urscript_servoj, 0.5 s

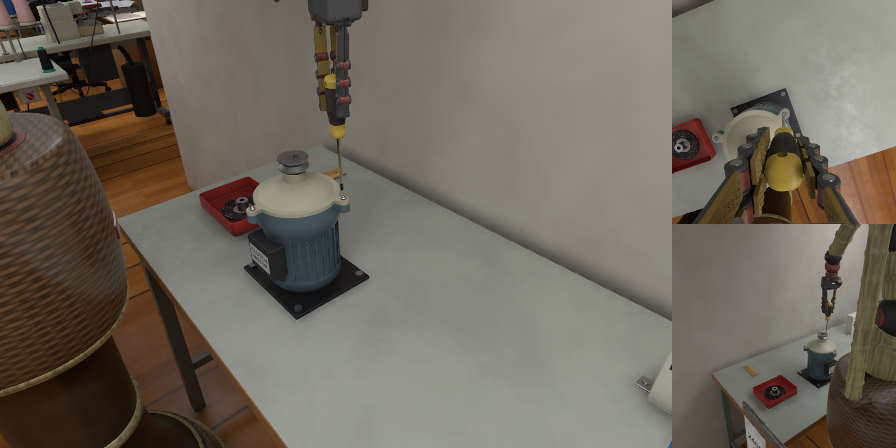R joints 15 13 31 90 0 47 -11, 578 -149 377, 0 1 -100, -8 -100 -1, 31. Torso joints 384. Base. Camera 278 -806 623, 33 76 -55, 90 -43 -5
servoj([0.2705, 0.2187, 0.5356, 1.5644, 0.0084, 0.8233, -0.1970])
rq_move(196)
set_torso([0.384])
set_base([0.000, 0.000, 0.0000])

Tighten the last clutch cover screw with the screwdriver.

servoj([0.2677, 0.2209, 0.5354, 1.5604, -0.0038, 0.8205, -1.3629])
rq_move(255)
set_base([0.000, 0.000, 0.0001])
